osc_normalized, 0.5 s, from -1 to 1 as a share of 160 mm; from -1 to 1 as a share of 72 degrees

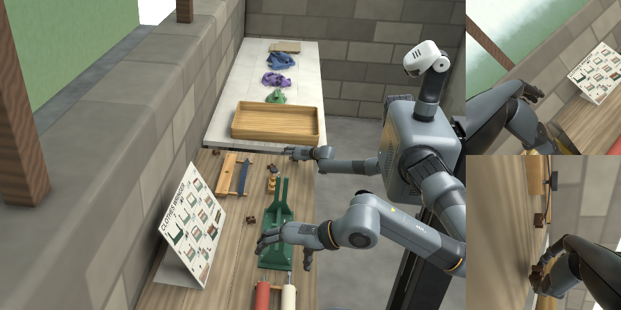R 405 -641 39, 21 -75 -62, 98 14 16, 48, tips 16 26 124, 25 64 126, 6 117 123, -18 107 121. L 432 499 473, 28 -6 -96, -93 24 -29, 96, tips 17 13 122, 29 -106 123, 6 -107 125, -18 -107 121. Base. Camera 455 1258 1225, 12 -84 -53, -99 -16 2

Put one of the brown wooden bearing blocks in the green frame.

[-0.005, -0.006, 0.203, 0.000, 0.000, 0.000, 0.32, 0.000, 0.000, 0.000, 0.000, 0.000, 0.000, 0.000, 0.000, 0.000, 0.000, 0.000, 0.000, 0.000, 0.000, 0.000, 0.000, 0.000, 0.000, -1.00, 0.000, 0.000, 0.000, 0.000, 0.000, 0.000, 0.000, 0.000, 0.000, 0.000, 0.000, 0.000, 0.000, 0.000, 0.000]
